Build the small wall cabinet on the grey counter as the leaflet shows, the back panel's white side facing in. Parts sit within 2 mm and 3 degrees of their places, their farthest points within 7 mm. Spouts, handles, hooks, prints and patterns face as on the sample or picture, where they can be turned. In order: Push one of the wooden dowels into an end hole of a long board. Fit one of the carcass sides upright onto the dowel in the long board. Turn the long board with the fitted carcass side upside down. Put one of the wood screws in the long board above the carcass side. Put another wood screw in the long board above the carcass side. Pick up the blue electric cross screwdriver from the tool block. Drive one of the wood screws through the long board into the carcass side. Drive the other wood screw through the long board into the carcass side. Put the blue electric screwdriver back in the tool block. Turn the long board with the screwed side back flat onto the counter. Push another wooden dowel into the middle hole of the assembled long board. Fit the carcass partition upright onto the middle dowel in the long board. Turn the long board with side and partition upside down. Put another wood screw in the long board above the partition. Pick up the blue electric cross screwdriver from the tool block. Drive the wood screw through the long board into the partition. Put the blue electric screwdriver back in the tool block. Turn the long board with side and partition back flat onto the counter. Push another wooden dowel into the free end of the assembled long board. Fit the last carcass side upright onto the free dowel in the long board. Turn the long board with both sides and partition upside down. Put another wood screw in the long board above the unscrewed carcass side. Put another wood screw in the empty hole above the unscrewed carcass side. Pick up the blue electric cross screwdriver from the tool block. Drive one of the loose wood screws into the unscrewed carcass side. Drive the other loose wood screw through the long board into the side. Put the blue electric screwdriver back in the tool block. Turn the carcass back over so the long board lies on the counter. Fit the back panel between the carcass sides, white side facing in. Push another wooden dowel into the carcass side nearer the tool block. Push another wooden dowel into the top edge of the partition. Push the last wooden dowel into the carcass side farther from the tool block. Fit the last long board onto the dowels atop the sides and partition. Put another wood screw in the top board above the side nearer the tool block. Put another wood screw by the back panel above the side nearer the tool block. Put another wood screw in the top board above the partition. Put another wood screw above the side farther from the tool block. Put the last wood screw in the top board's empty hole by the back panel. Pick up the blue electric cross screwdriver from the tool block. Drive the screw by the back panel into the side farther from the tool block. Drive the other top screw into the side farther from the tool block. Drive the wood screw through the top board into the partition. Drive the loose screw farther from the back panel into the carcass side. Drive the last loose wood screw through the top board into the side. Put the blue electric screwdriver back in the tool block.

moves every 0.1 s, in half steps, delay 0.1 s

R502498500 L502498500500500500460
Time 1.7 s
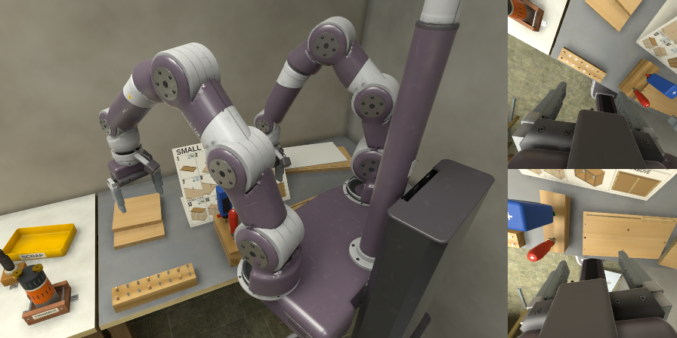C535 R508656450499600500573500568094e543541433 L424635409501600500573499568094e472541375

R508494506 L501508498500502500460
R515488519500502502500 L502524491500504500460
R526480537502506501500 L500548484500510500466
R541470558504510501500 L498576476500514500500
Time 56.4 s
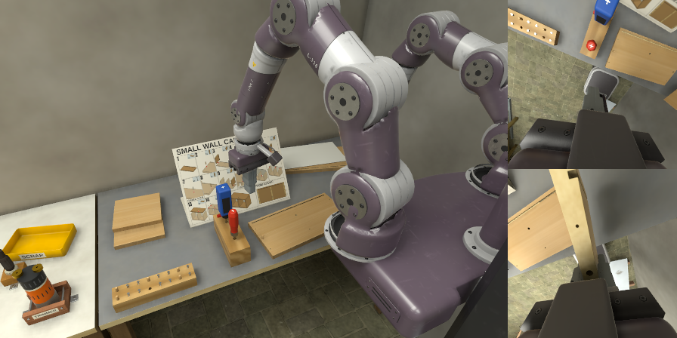C535 R591663468500600500597500526022e604541447 L495635419500600500582500558000e520520387

R442492473502464500500
R430492466500476502500
R423490464500488502500
R423490464
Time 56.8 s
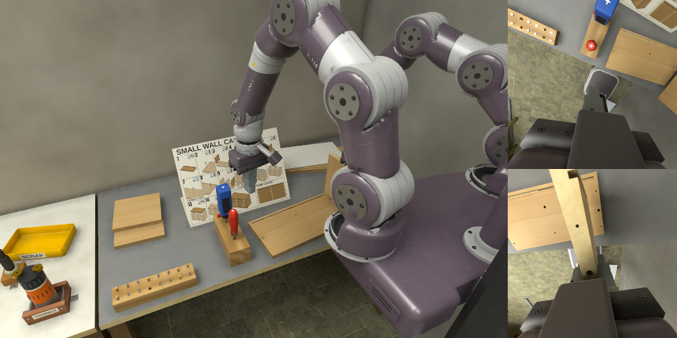C535 R577662462501600500588499548022e595541441 L495635418500600500582500558000e520520387

R428490467
R448492474
R465494484
R485496491
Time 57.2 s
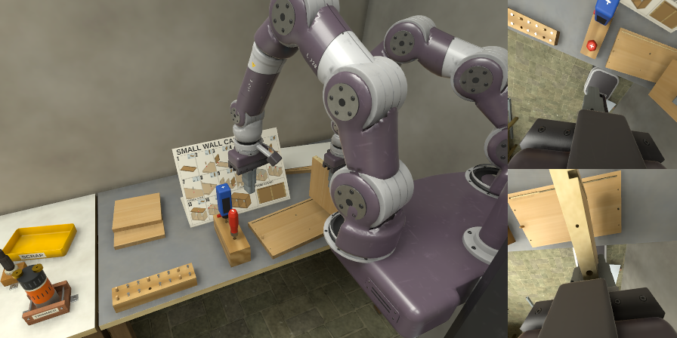C535 R563661455501600500587499549022e587542434 L495635418500600500582500558000e520520387

hold
hold
hold
hold
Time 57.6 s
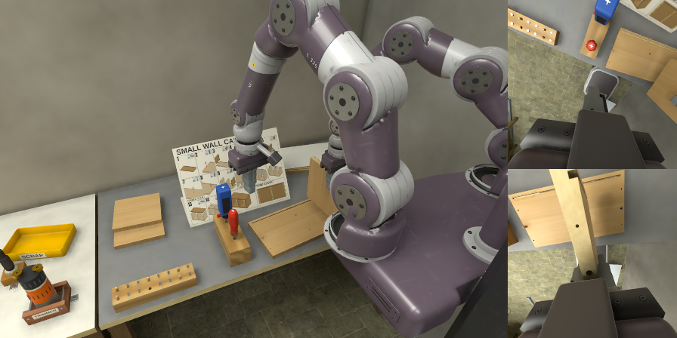C535 R562661455500600500587500549022e585542433 L495635418500600500582500558000e520520387

hold
R504496501
hold
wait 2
B500504500
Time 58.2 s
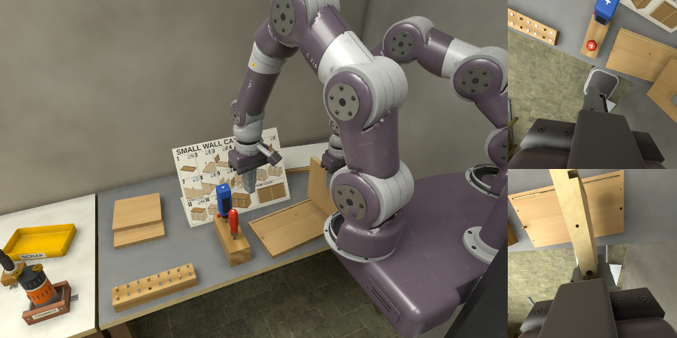C535 R562661455500600500587500549022e586542434 L495635418500600500582500558000e520520387

B501516500
B502531500
B503542500
B503547500
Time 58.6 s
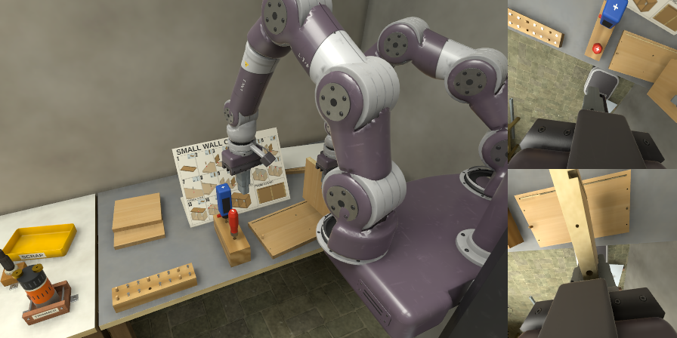C535 R556661453500600500587501548022e579542431 L489635416500600500582500558000e514520384

B502541500
B501530500
B501514500
hold
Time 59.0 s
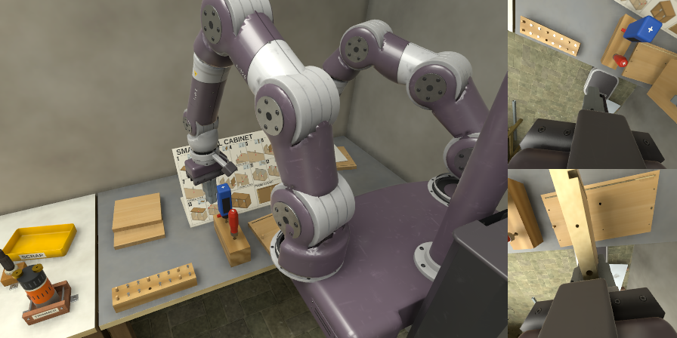C535 R537661446501600500587499549022e563542425 L470636409501600501582499558000e497520378

hold
hold
hold
hold
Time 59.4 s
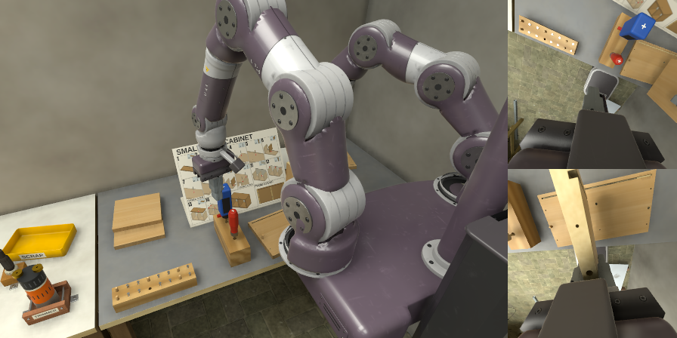C535 R541661448500600500588500548022e563542426 L474635411500600500582500558000e497520379

hold
hold
hold
R495496497
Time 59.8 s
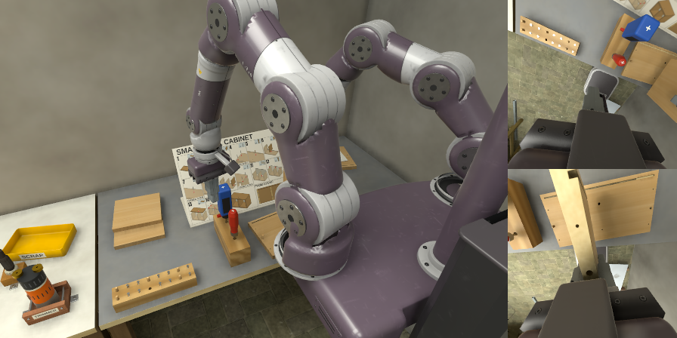C535 R539661447500600500587500549022e562542425 L472635410501600500582499558000e497520378

R477496491
R453498485
R438502483
R429512481
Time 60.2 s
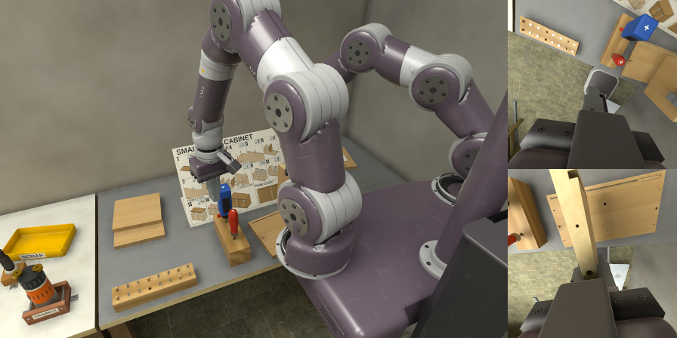C535 R532661445501600500587499549022e559543424 L472635410500600500582500558000e497520378

R431526480
R442536482
R455536487501502504500
R475528490
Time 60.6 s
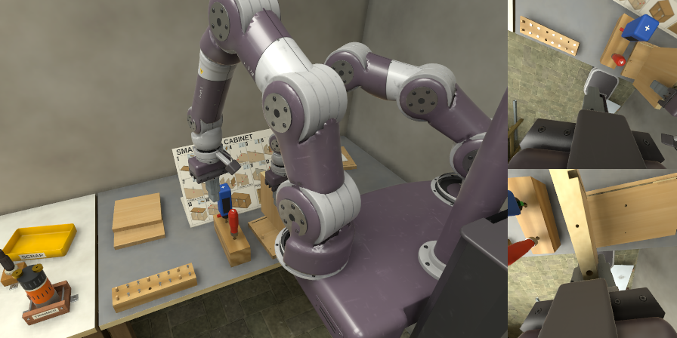C535 R517667441501600500587499548022e551552420 L472635410500600500582500558000e497520378

R488518495
R497506497
R500498500
R502496500
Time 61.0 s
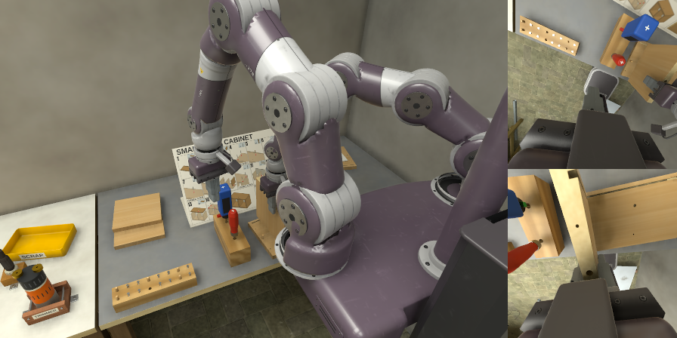C535 R514671440500600500588500548022e548557420 L472635410500600500582500558000e497520378

hold
hold
R491494496
R478494493
R469494491
